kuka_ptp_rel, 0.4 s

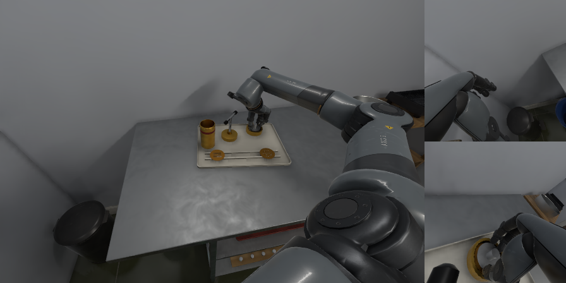R joints 39 82 -39 80 -129 88 -91, 553 -541 860, -1 0 -100, 14 -99 -1, 37, tips 17 19 123, 26 75 124, 6 70 124, -13 40 63. L joints 63 67 -28 118 69 -99 54, 570 206 1127, 0 0 -100, -100 0 0, 96, tips 17 13 122, 29 -106 123, 6 -107 125, -18 -107 121. Torso joints 570. Base. Head -32 42. Camera 121 -44 1331, 63 -39 -67, -53 -85 0

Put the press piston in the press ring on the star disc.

R: PTP_REL {A1 0.39, A2 0.49, A3 0.23, A4 0.29, A5 0.38, A6 0.57, A7 -0.31}
R: GRIP(49.1)
R: SET_thumb({thumb_x -0.7, thumb_y -3.8, thumb_z 0.0})
R: SET_index({index_x 0.1, index_y 4.4, index_z 0.1})
R: SET_middle({middle_x 0.0, middle_y 12.6, middle_z -0.2})
R: SET_ring({ring_x 0.1, ring_y 0.5, ring_z 1.6})
L: PTP_REL {A1 -0.05, A2 0.05, A3 0.06, A4 0.05, A5 0.03, A6 0.01, A7 0.00}
